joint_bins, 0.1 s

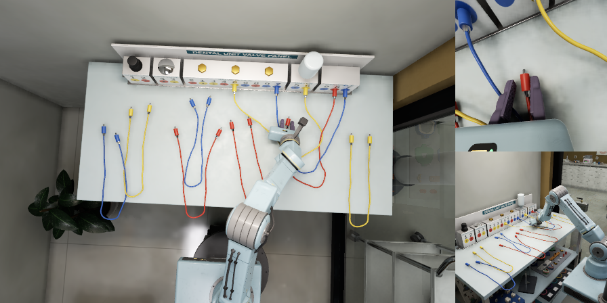R joints 1 47 -25 99 122 30 49, 716 -185 16, 76 -11 -64, -15 -99 -2, 26. Torso joints 539. Base. Camera 494 35 1264, 9 1 -100, 5 -100 0

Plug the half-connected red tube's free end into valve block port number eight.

128 128 128 128 128 128 128 0 128 128 128 128
